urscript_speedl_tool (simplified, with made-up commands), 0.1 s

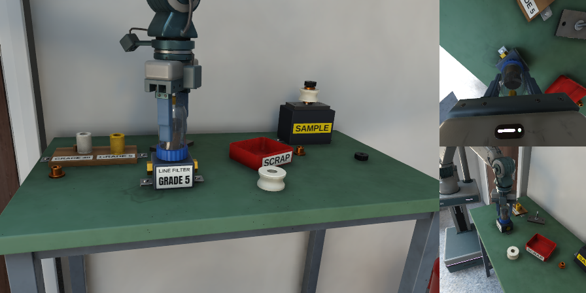R -73 165 576, 1 100 0, 32 0 95, 48. Camera 266, 1 32 95, 100 -5 0

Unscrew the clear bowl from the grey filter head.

speedl(in_tool([-0.001, 0.003, -0.001, -0.02, -0.01, -2.12]), a=5)
rq_move(166)
